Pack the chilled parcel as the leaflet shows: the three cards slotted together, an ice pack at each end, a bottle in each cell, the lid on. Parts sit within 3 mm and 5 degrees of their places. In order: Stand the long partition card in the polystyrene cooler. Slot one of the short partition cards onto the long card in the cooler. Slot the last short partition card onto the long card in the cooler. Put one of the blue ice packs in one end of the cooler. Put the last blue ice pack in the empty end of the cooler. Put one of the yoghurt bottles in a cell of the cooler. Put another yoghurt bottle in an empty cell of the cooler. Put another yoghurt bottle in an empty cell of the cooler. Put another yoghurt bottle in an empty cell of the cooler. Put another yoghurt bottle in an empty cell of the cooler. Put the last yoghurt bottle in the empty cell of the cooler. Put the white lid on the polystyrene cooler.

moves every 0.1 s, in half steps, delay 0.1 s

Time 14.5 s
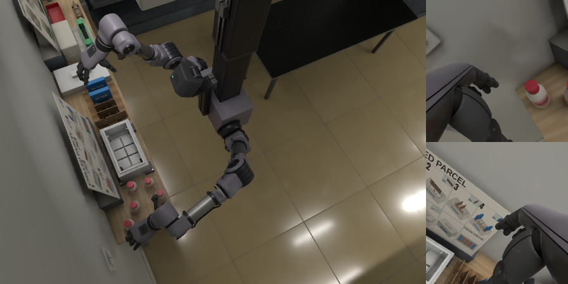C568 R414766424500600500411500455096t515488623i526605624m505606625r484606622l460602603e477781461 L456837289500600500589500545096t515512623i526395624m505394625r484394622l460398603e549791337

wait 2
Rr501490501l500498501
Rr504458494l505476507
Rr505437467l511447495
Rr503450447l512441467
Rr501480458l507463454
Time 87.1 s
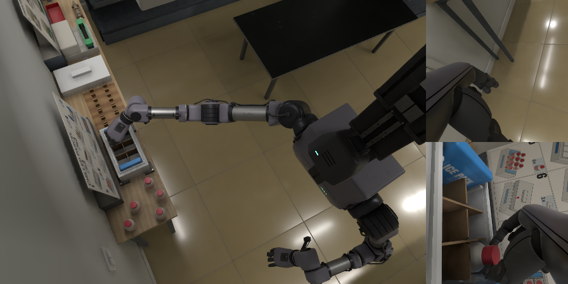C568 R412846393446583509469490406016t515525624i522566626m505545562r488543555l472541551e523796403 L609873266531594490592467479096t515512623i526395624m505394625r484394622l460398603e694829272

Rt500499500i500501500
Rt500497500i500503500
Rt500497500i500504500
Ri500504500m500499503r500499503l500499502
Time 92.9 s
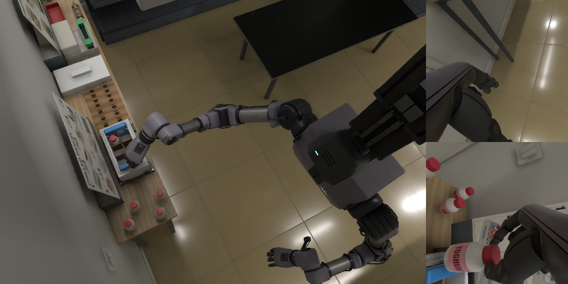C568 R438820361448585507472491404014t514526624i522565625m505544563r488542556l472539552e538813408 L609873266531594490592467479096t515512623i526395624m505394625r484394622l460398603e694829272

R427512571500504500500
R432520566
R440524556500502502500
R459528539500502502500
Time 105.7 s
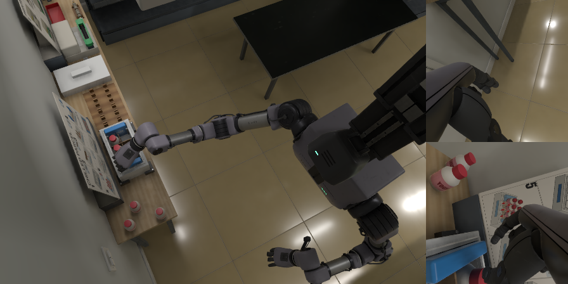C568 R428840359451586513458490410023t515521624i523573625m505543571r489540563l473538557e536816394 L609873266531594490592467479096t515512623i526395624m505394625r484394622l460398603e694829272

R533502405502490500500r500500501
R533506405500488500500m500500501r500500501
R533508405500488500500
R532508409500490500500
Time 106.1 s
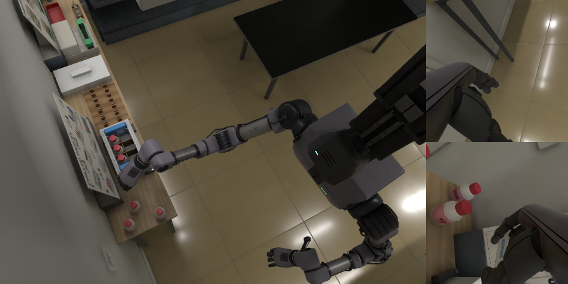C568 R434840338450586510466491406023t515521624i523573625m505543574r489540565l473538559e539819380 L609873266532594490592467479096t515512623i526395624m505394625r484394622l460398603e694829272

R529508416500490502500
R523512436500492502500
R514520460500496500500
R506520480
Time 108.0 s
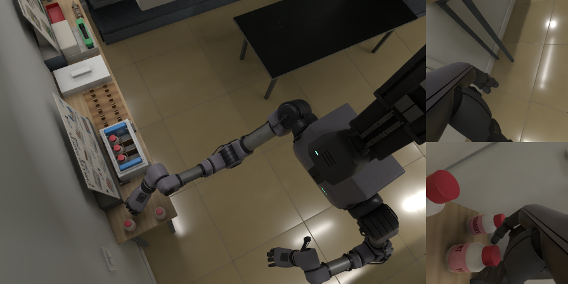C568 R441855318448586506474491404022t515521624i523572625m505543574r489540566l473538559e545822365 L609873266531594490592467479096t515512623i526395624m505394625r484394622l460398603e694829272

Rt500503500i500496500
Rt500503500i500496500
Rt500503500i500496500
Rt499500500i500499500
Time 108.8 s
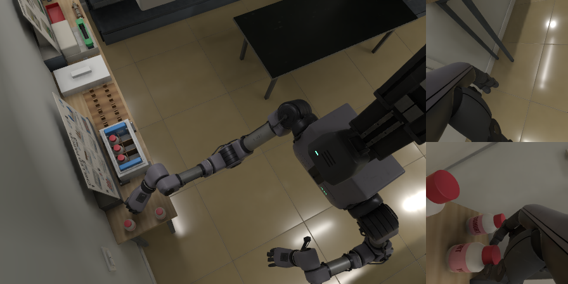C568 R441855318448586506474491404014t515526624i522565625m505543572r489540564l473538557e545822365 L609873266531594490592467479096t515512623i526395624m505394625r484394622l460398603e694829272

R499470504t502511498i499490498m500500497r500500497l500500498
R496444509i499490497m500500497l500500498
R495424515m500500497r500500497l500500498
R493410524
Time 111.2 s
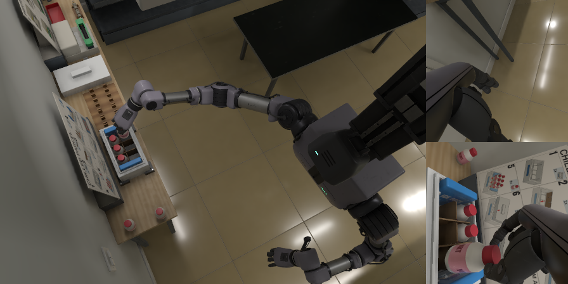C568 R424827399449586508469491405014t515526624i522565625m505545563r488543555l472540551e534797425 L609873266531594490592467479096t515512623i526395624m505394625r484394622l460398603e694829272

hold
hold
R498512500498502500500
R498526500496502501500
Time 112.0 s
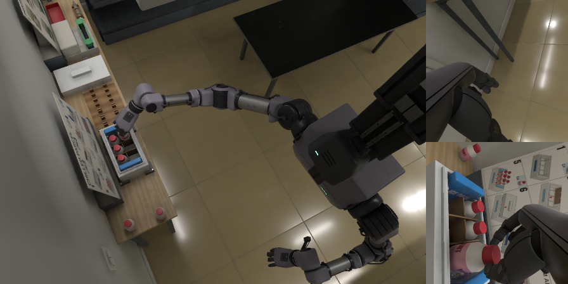C568 R424835399449585508469490406014t515526624i522565625m505545563r488543555l472540551e534799424 L609873266531594490592467479096t515512623i526395624m505394625r484394622l460398603e694829272

R500546500
R500542498
R500532500
R500522500
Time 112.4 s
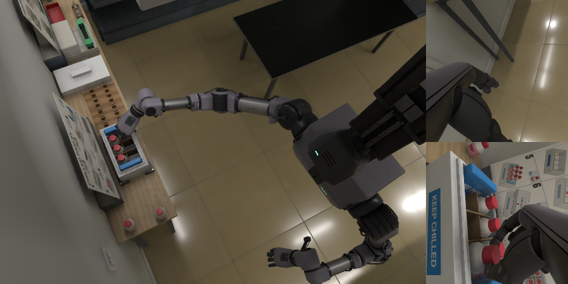C568 R424845399449586508469490406014t515526624i522565625m505545563r488543555l472540551e535802421 L609873266531594490592467479096t515512623i526395624m505394625r484394622l460398603e694829272

R500510500
hold
hold
hold
Rt502508498i499492498
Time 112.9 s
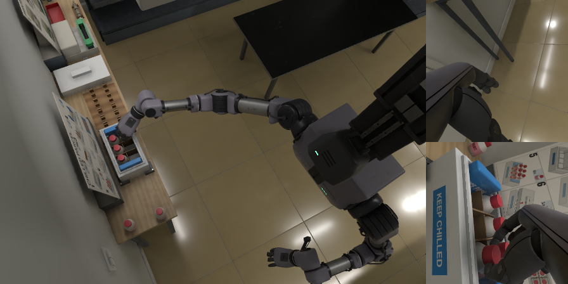C568 R424847399449585508469490406014t515526624i522565625m505545563r488543555l472540551e535803420 L609873266531594490592467479096t515512623i526395624m505394625r484394622l460398603e694829272

Rt501503499i500497499
Rt500499500i500501500
hold
Rt500499500i500501500
Rt500499500
Rt500497500i500503500
Rt500496500i500503500
Rt500497500i500503500m500500502r500499502l500499501
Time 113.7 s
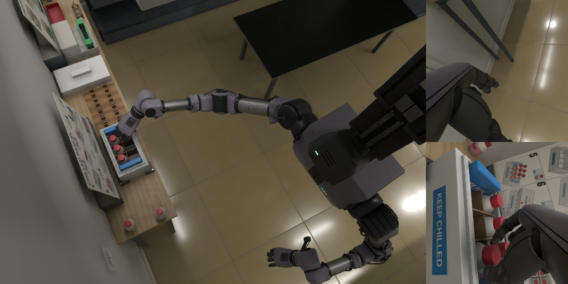C568 R424847399449585508469490406020t514522624i523570625m505545563r488543555l472540551e535803420 L609873266531594490592467479096t515512623i526395624m505394625r484394622l460398603e694829272

Ri500502500m500499506r500498505l500499504
Ri500502500m500498507r500497506l500499504
Rm500499507r500498507l500499505
R500496500m500500505r500499505l500499504
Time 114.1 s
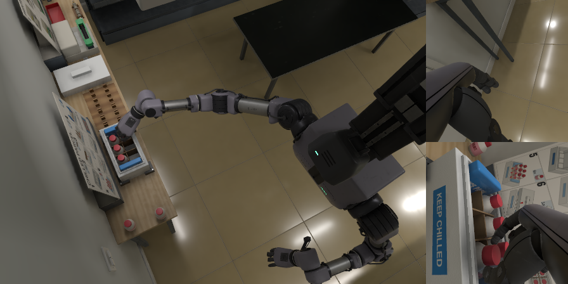C568 R424847399449585508469490406022t514521624i523572625m505543571r489540562l473539555e535803420 L609873266531594490592467479096t515512623i526395624m505394625r484394622l460398603e694829272

R503478495r500500504l500499504
R507462486m500501502
R521466457
R537478426
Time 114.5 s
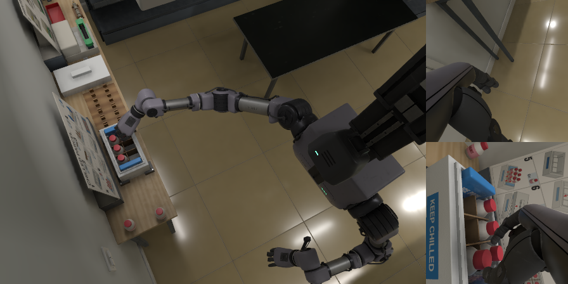C568 R425841397449585508468490406022t514521624i523572625m505544574r489540566l473538559e536802422 L609873266531594490592467479096t515512623i526395624m505394625r484394622l460398603e694829272

R550492407500498498500
R553498403
R550500401
R551502403500498498500
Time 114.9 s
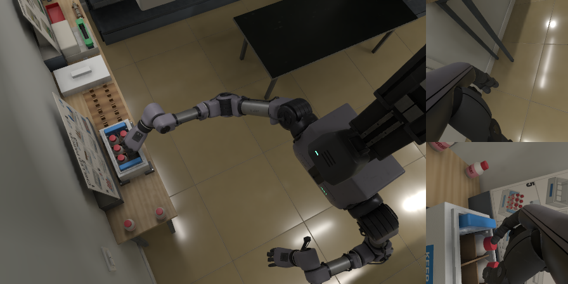C568 R436839376449586508469490405022t514521624i523572625m505544574r489540566l473538559e541810421 L609873266531594490592467479096t515512623i526395624m505394625r484394622l460398603e694829272

R551502403500496498500
R552502401
R552502401
R551502403500498498500
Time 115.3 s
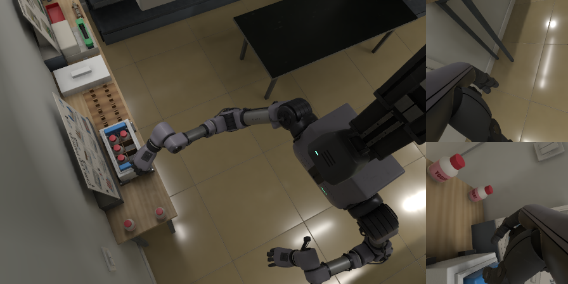C568 R447840355450586507471490405022t514521624i523572625m505544574r489540566l473538559e547821408 L609873266532594490592467479096t515512623i526395624m505394625r484394622l460398603e694829272

R551502403
R549504404500498498500
R552506401
R552506401500498500500
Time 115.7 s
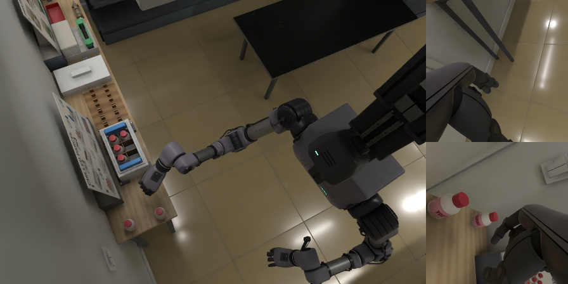C568 R460840330451587506472490405022t514521624i523572625m505544574r489540566l473538559e556831380 L609873266532594490592467479096t515512623i526395624m505394625r484394622l460398603e694829272

R548506408502498500500
R543508417502498498500
R530514440
R517520466
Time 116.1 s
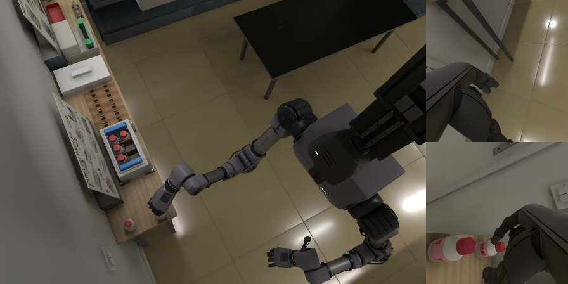C568 R469843313451587506473491404022t514521624i523572625m505544574r489540566l473538559e565832361 L609873266532594490592467479096t515512623i526395624m505394625r484394622l460398603e694829272

R508516488
R503506497
hold
hold
R498522500
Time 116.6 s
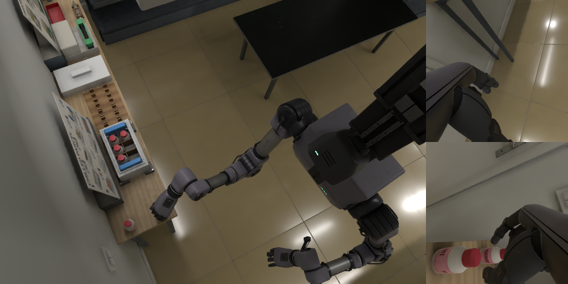C568 R470844311451587506473491404022t514521624i523572625m505544574r489540566l473538559e567832359 L609873266531594490592467479096t515512623i526395624m505394625r484394622l460398603e694829272

R498542500500498500500
R500546500
R498540500
R498526500
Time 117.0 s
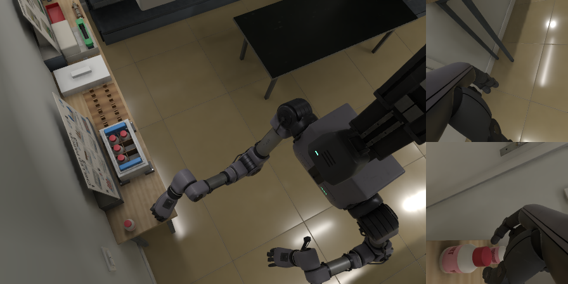C568 R470851311451587505474491404022t514521624i523572625m505544574r489540566l473538559e568833361 L609873266531594490592467479096t515512623i526395624m505394625r484394622l460398603e694829272

hold
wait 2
Rt501503500i500497500
Rt501504500i500496500
Ri500496500
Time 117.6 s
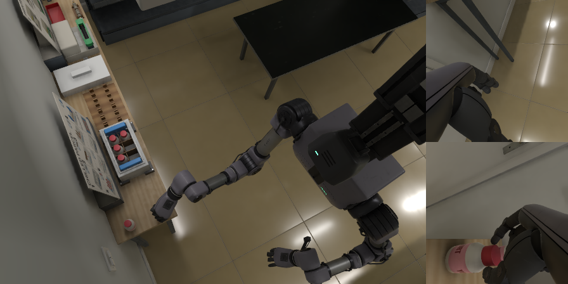C568 R469855311451587505474491404020t515522624i523571625m505544574r489540566l473538559e569833361 L609873266531594490592467479096t515512623i526395624m505394625r484394622l460398603e694829272

Rt500503500i500496500
Rt500503500i500496500
Rt500503500i500496500
Rt500500501i500499500
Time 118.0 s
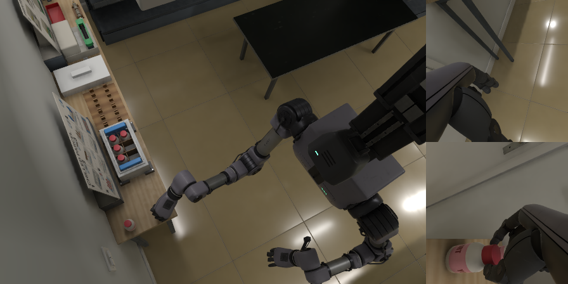C568 R469855311451587505474491404015t515525624i522567626m505544574r489540566l473538559e569833361 L609873266531594490592467479096t515512623i526395624m505394625r484394622l460398603e694829272

Rt501504499i500496499m500500499r500500499l500500499
Rt501510498i499492498m500500497r500500497l500500497
Rt501512497i499490497
R497490505m500500497r500500497l500500498
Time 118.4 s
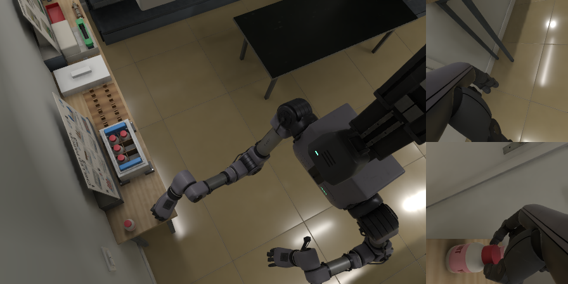C568 R469855311451587505474491404014t515526624i522565625m505544572r489540564l473538557e569833361 L609873266531594490592467479096t515512623i526395624m505394625r484394622l460398603e694829272

R493474514t501512498i499489497m500500497r500500497l500500498
R482456532m500500497l500500498
R472446551m500500497r500500497l500500498
R465440565498502500500
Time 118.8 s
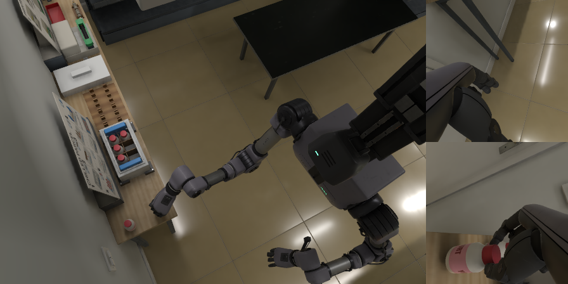C568 R467848316451587505474491404013t514527625i522565626m505544568r489540561l473538555e566833364 L609873266531594490592467479096t515512623i526395624m505394625r484394622l460398603e694829272

R462436572t503511497i499488496m500500497r500501497l500501498
R460436572
R459438574500502500500m500500497r500501498l500501498
R459438576
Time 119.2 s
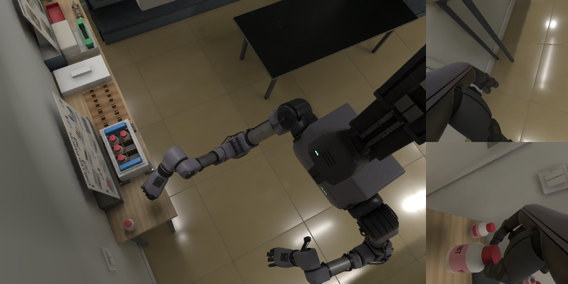C568 R458833334451587505472490404013t515526624i522565625m505544565r488541557l473539552e551828384 L609873266531594490592467479096t515512623i526395624m505394625r484394622l460398603e694829272

R458442579
R457450583500502498500i499489497m500501499r500501499l500501499
R455458585
R453470588500502500500
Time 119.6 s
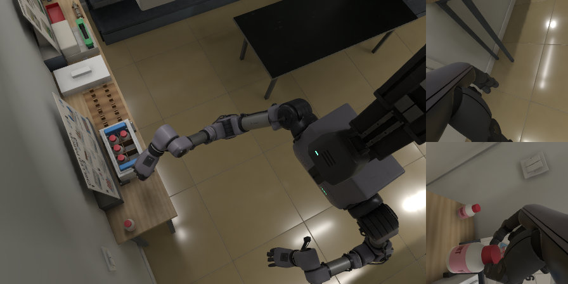C568 R448822352452587506471490405014t515526624i522565625m505545563r488542556l472540551e541817404 L609873266531594490592467479096t515512623i526395624m505394625r484394622l460398603e694829272

R452486590
R452500590500502500500
R450508593
R453516588500502500500
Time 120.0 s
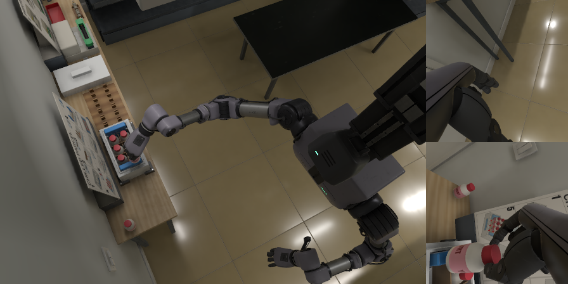C568 R439821369452587507470491405014t515526624i522565625m505545563r488543556l472540551e538809416 L609873266531594490592467479096t515512623i526395624m505394625r484394622l460398603e694829272

R458522581
R467526564500502502500
R478526542
R489522523
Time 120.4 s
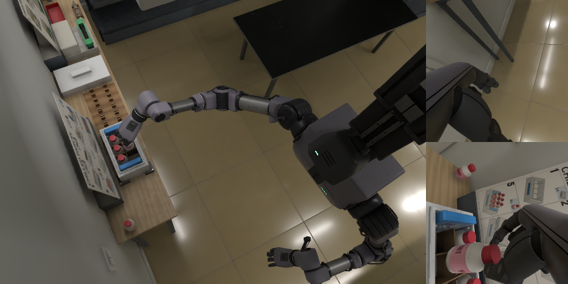C568 R431826385452587507469490405014t515526624i522565625m505545563r488543556l472540551e536802424 L609873266531594490592467479096t515512623i526395624m505394625r484394622l460398603e694829272

hold
hold
hold
hold
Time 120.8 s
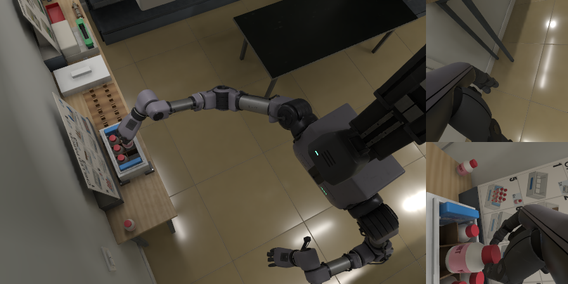C568 R430828387451587507469491405014t515526624i522565625m505545563r488543556l472540551e536801424 L609873266531594490592467479096t515512623i526395624m505394625r484394622l460398603e694829272

R500514500
R498526502498502500500
R500530502
R500530500
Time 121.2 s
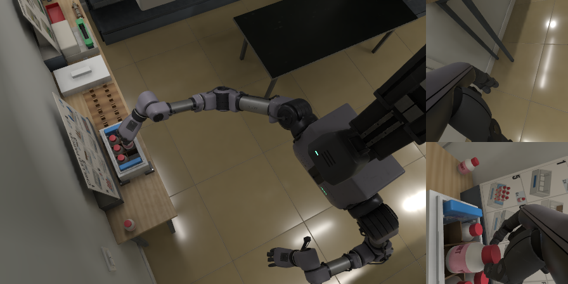C568 R430832387451587507468490406014t515526624i522565625m505545563r488543556l472540551e537803423 L609873266531594490592467479096t515512623i526395624m505394625r484394622l460398603e694829272

R500538500
R500546500
R500546500
R500540500
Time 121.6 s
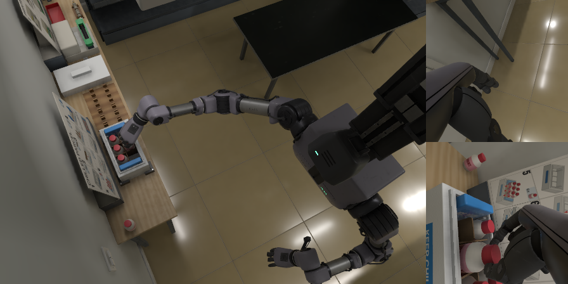C568 R430840387451587507468490406014t515526624i522565625m505545563r488543556l472540551e538805422 L609873266531594490592467479096t515512623i526395624m505394625r484394622l460398603e694829272

R500532500
R500522500
R500510500
hold
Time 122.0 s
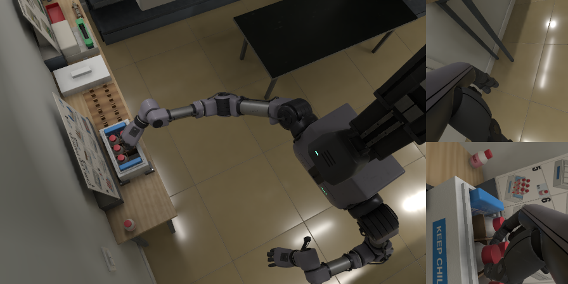C568 R430847387451587507468490406014t515526624i522565625m505545563r488543556l472540551e539808420 L609873266531594490592467479096t515512623i526395624m505394625r484394622l460398603e694829272

hold
Rt501506499i500494499
Rt500499500i500499500
Ri500501500
hold
Rt500499500i500501500
Ri500501500
Rt500495500i500505500m500500501
Rm500499505r500498505l500499504
Rm500498507r500499505l501498505
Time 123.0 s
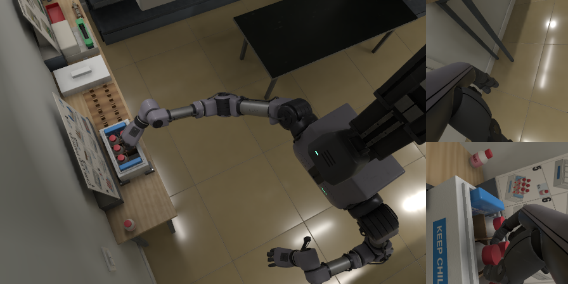C568 R430847387451587507468490406019t514523624i522569626m505545563r488543556l472540551e539808419 L609873266531594490592467479096t515512623i526395624m505394625r484394622l460398603e694829272

Rm500499507r500499505l501498506
Rt501500500m500500506r500499505l500499504
Rr500499505l500500503
hold
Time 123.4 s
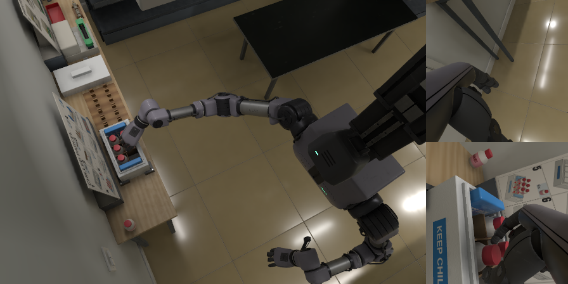C568 R430847387451587507468490406023t515520624i523572626m505543572r489541562l473537558e539808419 L609873266531594490592467479096t515512623i526395624m505394625r484394622l460398603e694829272

Rm500500501l500500501
R500490498
R501470494
R505462474
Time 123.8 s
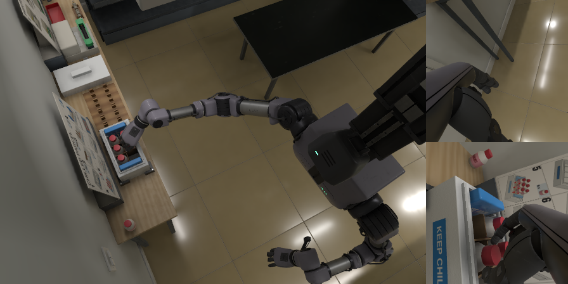C568 R430846387451587507468490406023t515520624i523572626m505544574r489540566l473538559e539808420 L609873266531594490592467479096t515512623i526395624m505394625r484394622l460398603e694829272

R511470445500498500500
R515482419
R519494406500498498500
R519500400
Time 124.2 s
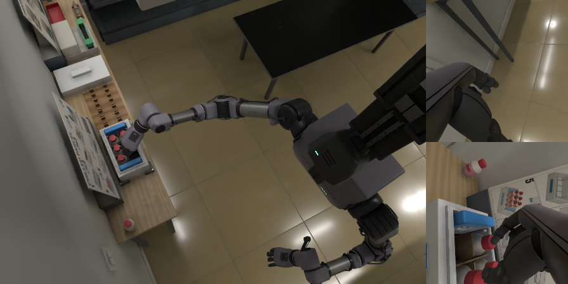C568 R432839376451587506469490406023t515520624i523572626m505544574r489540566l473538559e538810415 L609873266531594490592467479096t515512623i526395624m505394625r484394622l460398603e694829272

R518500396
R515500399500498500500
R511500399500498498500
R509502398502498498500
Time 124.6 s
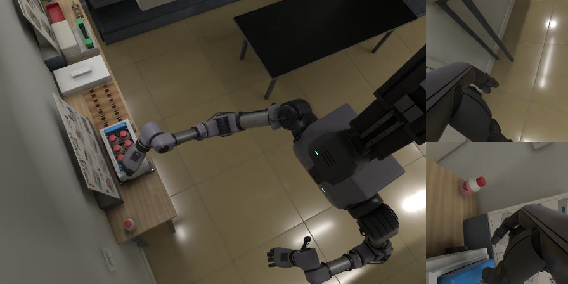C568 R436839354452587506470490405023t515520624i523572626m505544574r489540566l473538559e539817397 L609873266532594490592467479096t515512623i526395624m505394625r484394622l460398603e694829272

R509504398
R507504398500498500500
R503504399
R500502398500498498500
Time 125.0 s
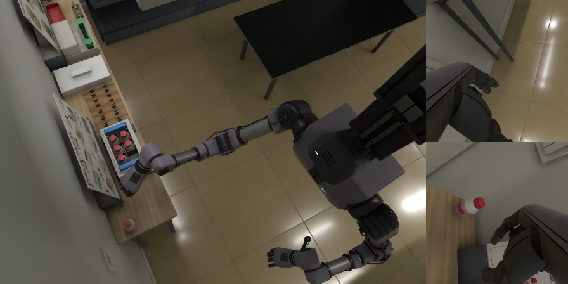C568 R437840329453588505471490405023t515520624i523572626m505544574r489540566l473538559e539818371 L609873266532594490592467479096t515512623i526395624m505394625r484394622l460398603e694829272

R500504398
R499504400500498500500
R499506412
R499510431
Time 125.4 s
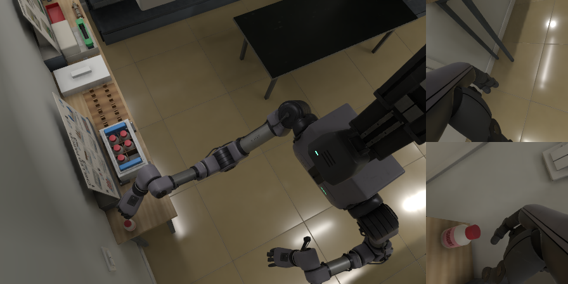C568 R437841306454589504473490404023t515520624i523572626m505544574r489540566l473538559e538811354 L609873266531594490592467479096t515512623i526395624m505394625r484394622l460398603e694829272

R499518455500500500500
R499518478
R500510492
hold
